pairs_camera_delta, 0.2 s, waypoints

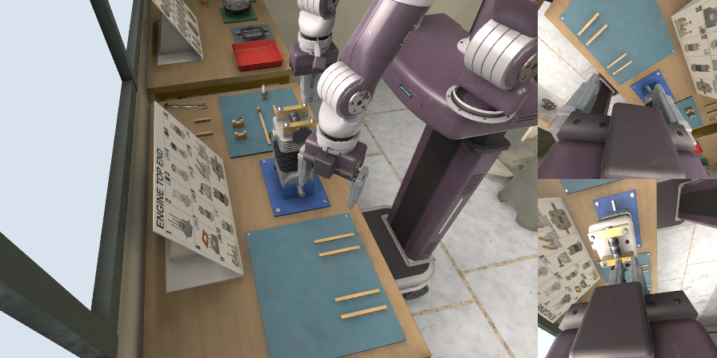R 98 -198 799, 2 65 76, 98 -16 12, 14. L 115 19 654, 2 66 75, -83 -41 38, 94. Base. Camera 787, -2 -66 -75

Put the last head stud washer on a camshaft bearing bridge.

R: position x=+10 y=+28 z=+4 rotation rx=-0.5 ry=+0.2 rz=-0.2 grip=-3 | L: position x=+0 y=+0 z=+0 | base forward=+0 left=+0 turn_left=+0.0
